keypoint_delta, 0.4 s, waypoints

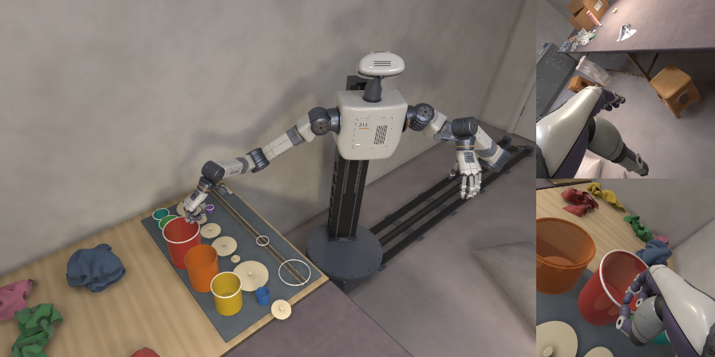R -315 1078 1086, -3 100 -7, -79 -7 -61, 0, tips 17 36 106, 19 53 108, 6 45 63, -10 43 57, -22 42 51. L 698 911 1089, 0 100 0, -4 0 100, 96, tips 15 12 123, 21 -106 124, 4 -106 125, -13 -107 122, -28 -104 102. Base. Camera 1253, -1 62 78, 100 2 0

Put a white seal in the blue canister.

R500500500505500504495499496t500495500i499509500m500500508r500496505l501498506 B500500500
